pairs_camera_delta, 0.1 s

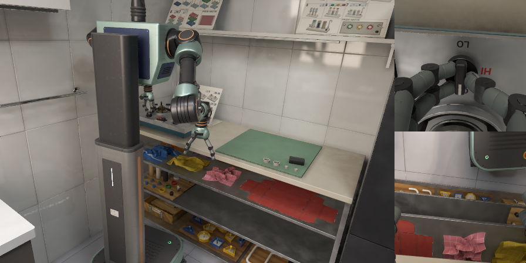R 11 111 1383, -5 94 35, -91 -18 38, 126, tips 0 -75 146, 12 74 147, -12 74 147. L -340 -137 1955, -1 94 33, -83 -19 53, 6, tips 0 12 145, 12 -11 146, -12 -11 146. Base. Camera 1446, 5 -94 -34

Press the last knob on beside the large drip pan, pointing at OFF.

R: position x=+0 y=+0 z=+1 rotation rx=-0.1 ry=+0.0 rz=+0.0 index index_x=+0 index_y=+0 index_z=+0 middle middle_x=+0 middle_y=+0 middle_z=+0 | L: position x=+0 y=+10 z=+2 rotation rx=-0.3 ry=+0.0 rz=+0.1 grip=-6 thumb thumb_x=+0 thumb_y=-20 thumb_z=-10 index index_x=+0 index_y=+17 index_z=-8 middle middle_x=+0 middle_y=+17 middle_z=-8 | base forward=+0 left=+0 turn_left=+0.0
